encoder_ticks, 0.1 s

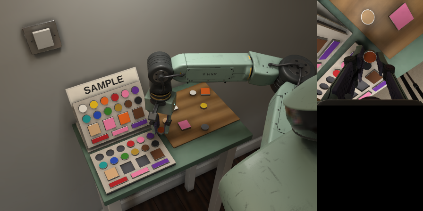R joints 58 101 -79 121 -75 94 -68, 628 24 59, 0 -1 -100, -75 -66 1, 24. Torso joints 560. Base. Camera 63 354 833, 61 -35 -72, -51 -86 -1
2713,3199,1148,3421,1196,3116,1278,24,560,0,0,2048

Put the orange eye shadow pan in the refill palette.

2621,3211,1134,3396,1199,3100,1342,18,560,0,0,2048
